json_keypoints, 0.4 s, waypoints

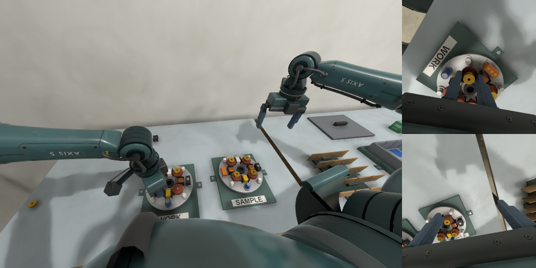R 380 -432 976, 1 1 -100, -36 -93 -1, 110. L 340 31 876, 0 1 -100, 97 25 0, 29. Base. Camera 107 -29 1295, 69 -26 -68, -35 -94 0
{"right": {"points": [378.8, -432.9, 1096.3, 403.2, -371.1, 977.1, 356.0, -492.2, 975.5]}, "left": {"points": [340.3, 30.0, 996.0, 363.7, 37.0, 876.1, 316.6, 24.6, 876.0]}, "base": [0.0, 0.0, 0.000]}

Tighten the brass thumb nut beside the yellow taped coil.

{"right": {"points": [378.6, -433.0, 1097.2, 402.5, -371.1, 977.9, 356.5, -492.7, 976.5]}, "left": {"points": [340.4, 30.2, 996.7, 348.4, 53.8, 876.8, 332.1, 7.8, 876.6]}, "base": [0.1, 0.1, 0.000]}
